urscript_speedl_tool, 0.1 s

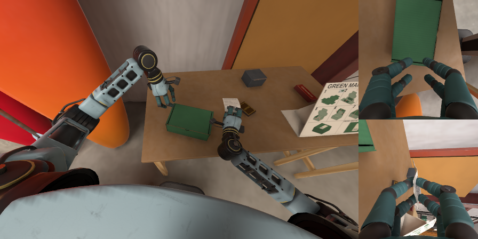R 254 456 351, 33 15 93, 8 -99 13, 0, tips 19 -9 132, 19 2 128, -19 6 130, -19 -6 130. L -48 435 376, 30 95 -5, -16 0 -99, 17, tips 19 15 131, 19 -18 131, -19 -20 131, -19 20 131. Base. Head 10 57. Camera 632, 0 84 54, 100 0 0

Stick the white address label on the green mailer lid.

speedl(in_tool([0.214, -0.023, -0.143, 0.01, -0.16, -0.07]), a=5) # right
rq_move(255) # right
set_thumb([0.000, 0.000, 0.000]) # right
set_index([0.000, 0.000, 0.000]) # right
set_middle([0.000, 0.000, 0.000]) # right
set_ring([0.000, 0.000, 0.000]) # right
speedl(in_tool([0.214, -0.117, 0.085, -0.12, -0.51, 0.26]), a=5) # left
rq_move(236) # left
set_thumb([0.000, -0.015, 0.000]) # left
set_index([0.000, 0.014, 0.000]) # left
set_middle([0.000, 0.011, 0.000]) # left
set_ring([0.000, -0.011, 0.000]) # left
set_base([0.000, 0.000, 0.00])
set_head([0.00, 0.00])
